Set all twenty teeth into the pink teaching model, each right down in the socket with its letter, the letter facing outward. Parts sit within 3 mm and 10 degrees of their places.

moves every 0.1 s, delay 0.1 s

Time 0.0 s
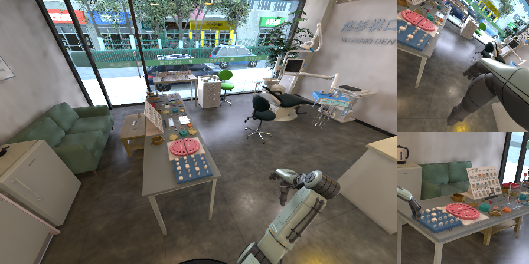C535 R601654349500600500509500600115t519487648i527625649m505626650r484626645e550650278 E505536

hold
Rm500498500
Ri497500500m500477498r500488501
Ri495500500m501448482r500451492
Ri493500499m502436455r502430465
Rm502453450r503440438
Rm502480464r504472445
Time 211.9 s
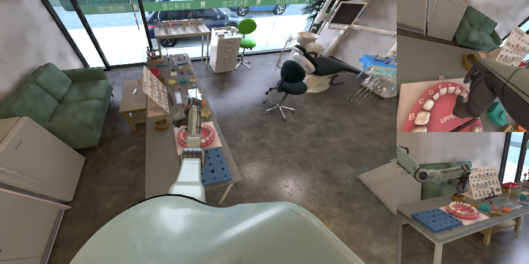C551 R475684411510599492412512546027t522524631i523587630m508553587r487549577e497630321 E465552

R512473479499507500500i499502501m500500502
R512475478499507500500r500500501
R512478480499506500500t500500499
R511481482499506500500
R509485484498505500500
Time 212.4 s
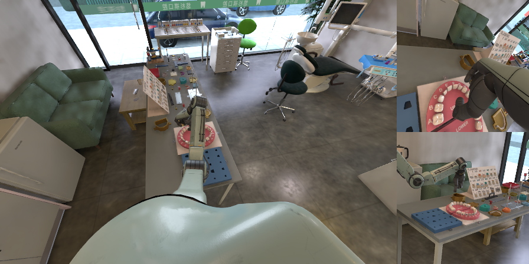C551 R482670400508599491419512557031t521521630i521591632m508553589r487549580e499639312 E465552

R508488487498504500500
R505492492
hold
hold
hold
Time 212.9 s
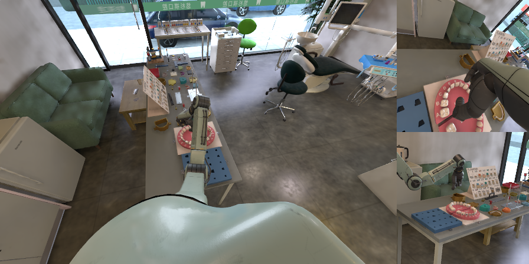C551 R484666395508599490421513560031t521521630i521591632m508553589r487549580e500642309 E465552

hold
hold
hold
hold
hold
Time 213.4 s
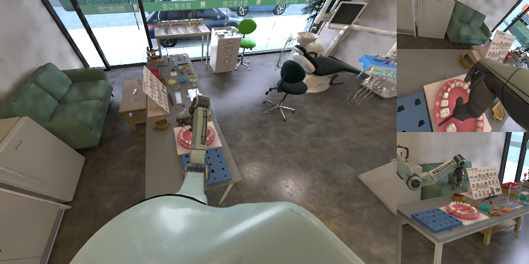C551 R484666395508599489421513560031t521521630i521591632m508553589r487549580e500641309 E465552

hold
hold
hold
hold
hold
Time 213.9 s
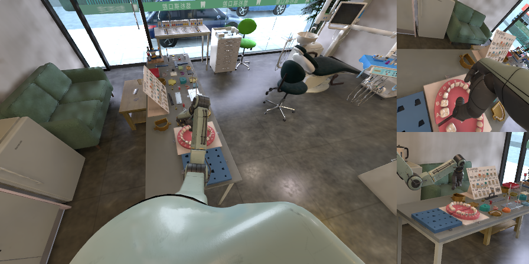C551 R484666395508599489421513560031t521521630i521591632m508553589r487549580e500641309 E465552

done
